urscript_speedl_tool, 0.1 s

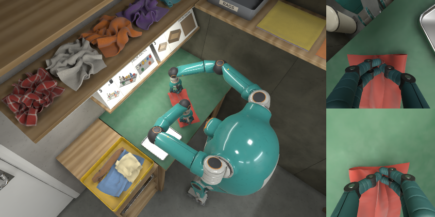R 121 1399 976, 15 99 4, 93 -16 34, 0, tips 0 -6 143, 12 5 145, -12 6 145. L 183 1399 729, 16 99 5, -96 17 -23, 0, tips 0 5 145, 12 -7 145, -12 -5 147. Base. Camera 1422, 1 86 51, 100 -1 0

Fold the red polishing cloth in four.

speedl(in_tool([0.010, 0.023, 0.006, -0.24, -0.06, -0.01]), a=5) # right
rq_move(255) # right
set_thumb([0.000, 0.000, 0.000]) # right
set_index([0.000, 0.000, 0.000]) # right
set_middle([0.000, 0.000, 0.000]) # right
speedl(in_tool([-0.004, -0.022, 0.004, 0.13, -0.02, -0.02]), a=5) # left
rq_move(255) # left
set_thumb([0.000, 0.000, 0.000]) # left
set_index([0.000, 0.000, 0.000]) # left
set_middle([0.000, 0.000, 0.000]) # left
set_base([0.000, 0.000, 0.00])
